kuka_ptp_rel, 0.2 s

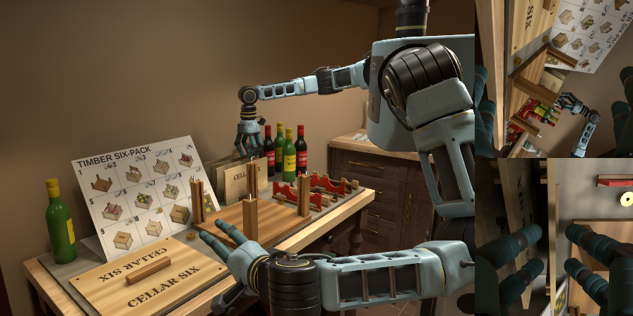R joints 71 61 -79 86 81 -84 -126, 510 -364 187, 0 0 -100, -87 49 0, 20, tips 19 -18 131, 19 18 131, -19 18 131, -19 -18 131. L joints -24 19 35 104 -81 79 -60, 391 332 171, 61 -73 -32, 49 3 87, 112, tips 19 66 131, 19 -66 131, -19 -66 131, -19 66 131. Torso joints 863. Base. Camera 222 889 533, 25 -93 -27, -97 -25 -3

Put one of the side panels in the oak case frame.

R: PTP_REL {A1 -1.13, A2 -0.75, A3 -0.46, A4 -1.37, A5 -0.49, A6 1.59, A7 -0.50}
R: GRIP(19.8)
